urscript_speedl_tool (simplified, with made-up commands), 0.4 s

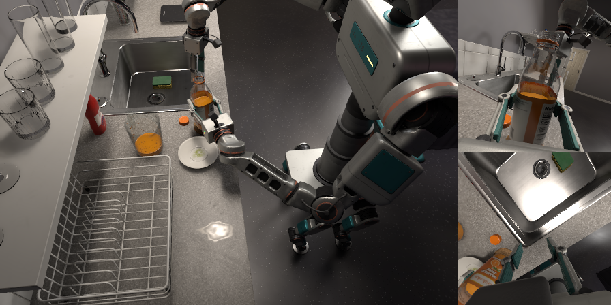R -122 831 1026, -5 100 -2, 32 3 95, 60. L -101 825 863, -43 0 90, 90 -4 43, 70. Camera 960, 0 80 60, 100 0 0

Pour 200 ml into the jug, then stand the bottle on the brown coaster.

right: speedl(in_tool([0.000, 0.000, 0.000, 0.00, 0.00, 0.00]), a=5)
right: rq_move(149)
left: speedl(in_tool([-0.031, 0.004, 0.002, 0.01, 0.01, 0.03]), a=5)
left: rq_move(135)
